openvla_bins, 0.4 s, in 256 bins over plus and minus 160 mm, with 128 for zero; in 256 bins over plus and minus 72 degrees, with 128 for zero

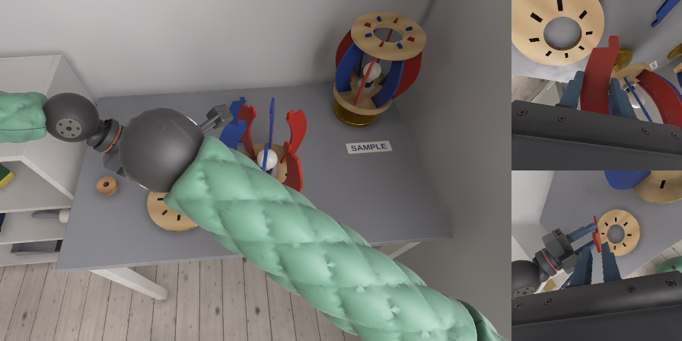R -138 -21 507, -21 0 98, 77 61 16, 15. L -198 -9 656, 64 41 65, 62 -78 -12, 39. Base. Camera 697, 0 -51 -86

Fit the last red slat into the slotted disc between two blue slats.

126 128 134 128 128 128 36 128 128 128 128 128 128 76 128 128 128
